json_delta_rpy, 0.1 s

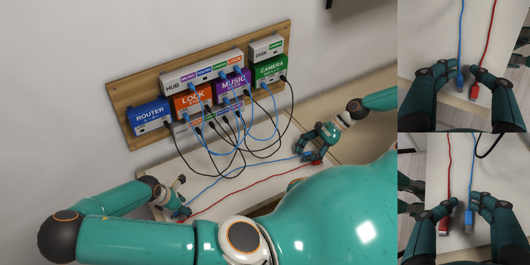R 393 -214 35, 14 72 -68, 99 -13 6, 20, tips 0 -19 145, 12 18 147, -12 17 146. L 403 248 41, 17 -39 -90, -96 -27 -6, 21, tips 0 19 145, 12 -18 147, -12 -18 147. Base. Camera -198 363 980, 66 -23 -71, -42 -90 -11

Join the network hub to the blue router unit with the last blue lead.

{"right": {"position": {"x": 0.4, "y": -1.1, "z": 4.9}, "rotation": {"roll": -2.4, "pitch": 0.3, "yaw": -0.1}}, "left": {"position": {"x": -0.2, "y": 1.9, "z": 2.0}, "rotation": {"roll": 3.9, "pitch": 1.1, "yaw": 0.3}}}
